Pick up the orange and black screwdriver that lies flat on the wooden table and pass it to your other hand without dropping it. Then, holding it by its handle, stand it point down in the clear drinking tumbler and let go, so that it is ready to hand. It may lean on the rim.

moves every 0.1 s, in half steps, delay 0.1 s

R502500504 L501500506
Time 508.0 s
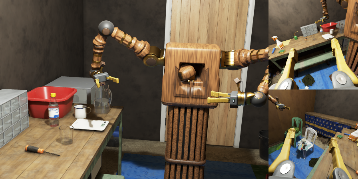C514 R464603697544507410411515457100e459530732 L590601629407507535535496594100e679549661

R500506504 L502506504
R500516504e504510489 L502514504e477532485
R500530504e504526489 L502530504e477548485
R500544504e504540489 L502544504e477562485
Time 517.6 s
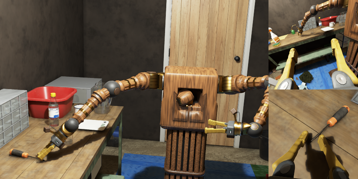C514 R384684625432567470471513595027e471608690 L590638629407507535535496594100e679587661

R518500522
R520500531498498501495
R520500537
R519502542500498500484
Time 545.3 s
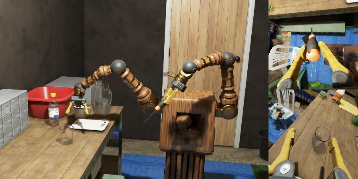C514 R418654699503552415400497495100e477586728 L542618660448584489485503599033e631568717

R461546506 L535468507506486477500e473510473
R475540499 L526476507505490482500e479510470
R487526497500504500500 L516484505
R496514500
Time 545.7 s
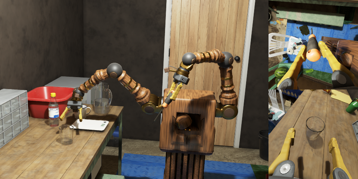C514 R409662701492553415400500509100e472591728 L549612660462592490476500597033e629568717

R501504502
hold
hold
hold
hold
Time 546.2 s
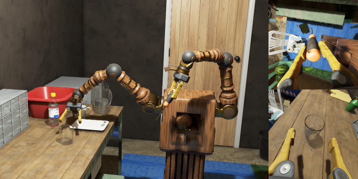C514 R409663701491553416401500511100e471591728 L549611660464593490475501597033e629568717

L501502502
L503502501
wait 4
R498510487
R497520472
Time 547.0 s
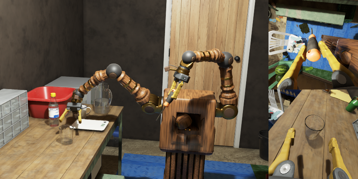C514 R409663701491553416401500511100e471591728 L550611660464593490475501597033e629568717

R495532453
R494540443
R494540438501498502500
R494538443
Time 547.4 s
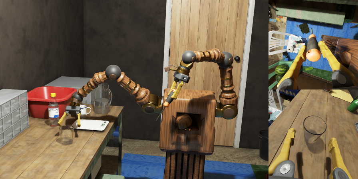C514 R408668693491553416401500510100e470593726 L550611660464593490475501597033e629568717

R496532451e495526462
R497530462e496526464
R496522469500502500500
R497518477
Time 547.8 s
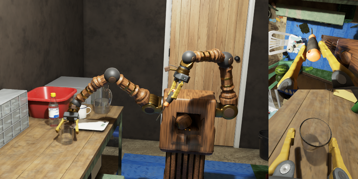C514 R407673684492553416400499509100e469597722 L550611660464593490475501597033e629568717

R499510485
R501508493500500500460
R501504497500500500460
R500502500500500500460
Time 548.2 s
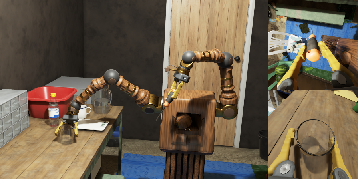C514 R406676680491553416401500510098e468598721 L550611660464593490475501597033e629568717

R501502502500500500460
R501502502500500500490
R501502502500500500490
R501502502500500500490
hold
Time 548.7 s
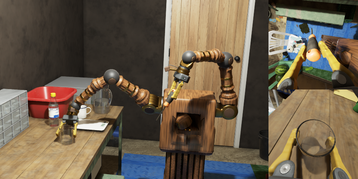C514 R406676680491553416401500510083e468598721 L550611660464593490475501597033e629568717

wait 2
R503478501500498500500
R511454499500494500500
R540432491500484500500
R577430484500474500500e551460473
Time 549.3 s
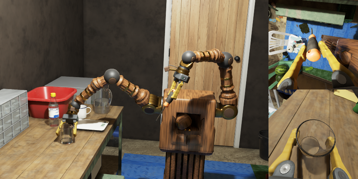C514 R407674679492553416400500509083e469597721 L549611660464593490475501597033e629568717

R611446476500466500500e557460467 L502502504
R629466472500462500500e558466464
R637482470500460500500e557472467
R640490471499458498500e557476465
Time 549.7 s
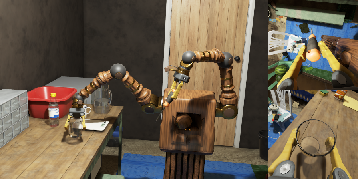C514 R423664675507554416400499492083e479588718 L550611660464593490475501597033e629568717

R641492470499458498500e557480465
R641494470499458498500e558482464
R641496470500460500500e560484464
R642498472500460500500e560488464
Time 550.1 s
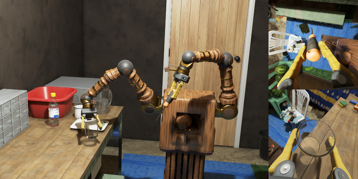C514 R447662670527553420405500468083e489583715 L550611660464593490475501597033e629568717

R642498472500460500500e562490463
R641500473500458500500e562494463
R640500471500458500500e564498462
R641500473499460498500e564500462
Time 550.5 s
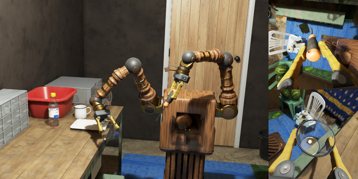C514 R472662664545553428415500447083e501579712 L550611660464593490475501597033e629568717

R641500473499460498500e566502463
R641498473499460498500e567506465
R639500474500460500500e569508464
R637500475500460500500e568512466
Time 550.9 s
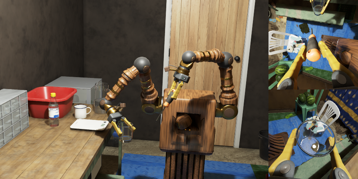C514 R496662659561553441431500428083e513577708 L550611660464593490475501597033e629568717

R629500476500464500500e562514467
R615500479499468498500e554516469
R590498484499478498500e544516472
R568498489499486498500
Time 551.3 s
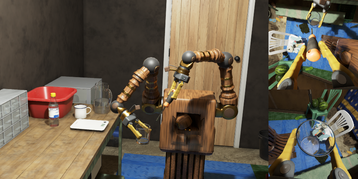C514 R517662654571554455446500416083e526577706 L550611660464593490475501597033e629568717

R539500494
hold
hold
hold
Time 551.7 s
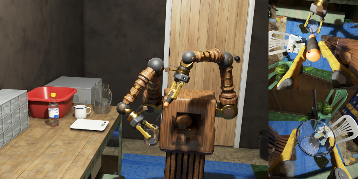C514 R528662652575553461454500411083e531577705 L550611660464593490475501597033e629568717

hold
L492520502499500503500
L484542499501500506500
L474568497499500507500
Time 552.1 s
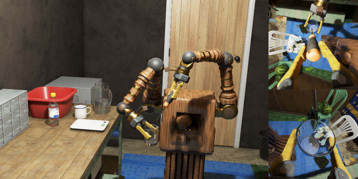C514 R528662652575553461454500411083e531577705 L549612660464593490475501597033e629568717

L470582497499500507500
L470584497
L472578498
L479566497501500502500
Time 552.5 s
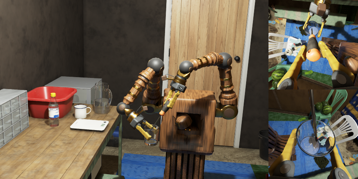C514 R528662652575553461454500411083e531577705 L545623659461591490475500597033e626569715

L482556500
L487540500
L492530502
L496516502
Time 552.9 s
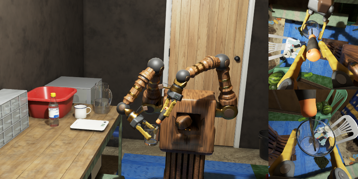C514 R528662652575553461454500411083e531577705 L540635658460591490475499597033e622571712

L499508503
hold
hold
hold
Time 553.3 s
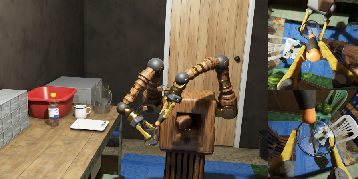C514 R528662652575553461454500411083e531577705 L540637658460591490475499597033e622571712

hold
hold
L502498504
hold
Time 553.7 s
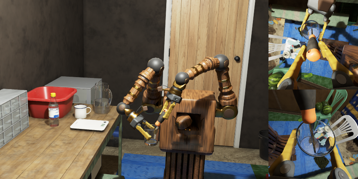C514 R528662652575553461454500411083e531577705 L540637658460591490475499597033e622571712

hold
hold
L500500504498500501540
L500500504498500501540
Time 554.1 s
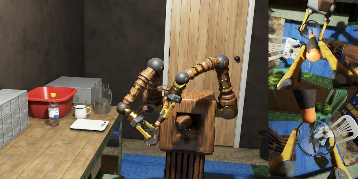C514 R528662652575553461454500411083e531577705 L540637658460591490475499597033e622571712

L500500504500500500540
L502502504500500500532
hold
hold
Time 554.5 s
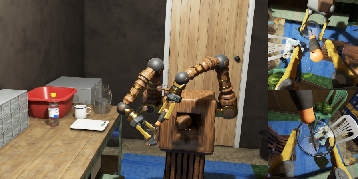C514 R528662652575553461454500411083e531577705 L540637658460591490475500597075e622571712

L502496504e497512463
L509482505e505508469
L517462507
L527432509
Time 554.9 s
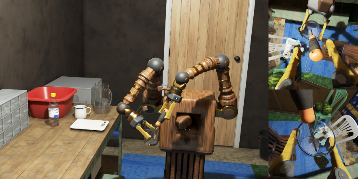C514 R528662652575553461454500411083e531577705 L540636658460591490475500597075e623571711

L535408512
L538394513
R496498504 L538390513
R476498510500504500500 L530398512
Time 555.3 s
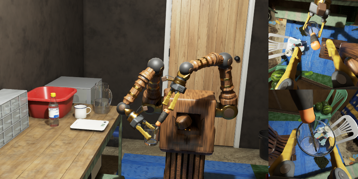C514 R528662652575553461454500411083e531577705 L545622659460591490475500597075e628569715

R447500515500510500500 L524412508
R413500523500520500500e445510487 L517430507
R385500530500528500500e433510491 L512446510
R371500532501536502500e428510495 L507468510
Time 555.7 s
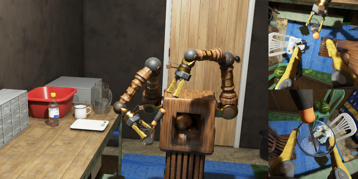C514 R520662654573553457449500414083e525577706 L550606660460591491475499597075e630568717

R365500533501538502500e425512497
R363502534501540502500e426514499
R361502535500538500500e426518499 L504494507
R361500535501540502500e429520501
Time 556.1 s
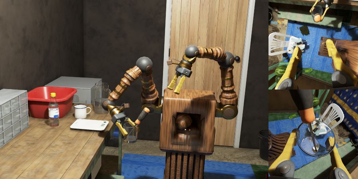C514 R497661659562553442431500427083e513577708 L551603660460591491475499597075e630568717

R361500535501540502500e430522503
R361500535499540503500e432524502
R361500535498540501500e432526502
R360502533500540500500e436530502
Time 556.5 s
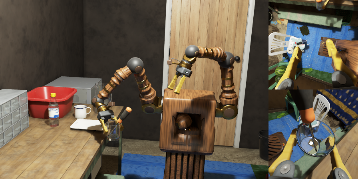C514 R476662664549553431418500443083e501579712 L551603660460591491475499597075e630568717

R361502535501540502500e439532503
R361502535501540502500e441534502
R361502535499540503500e441534502
R361504535499540503500e441538502
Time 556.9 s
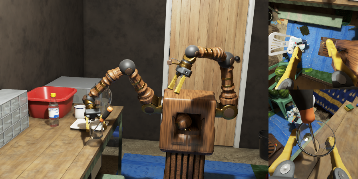C514 R448662670529554421406500466083e489583715 L551603660460591491475499597075e630568717

R361508535499540503500e444540503
R367510534500538500500e445544502
R376516533500536500500e449544501
R395526527498534501500e454544496
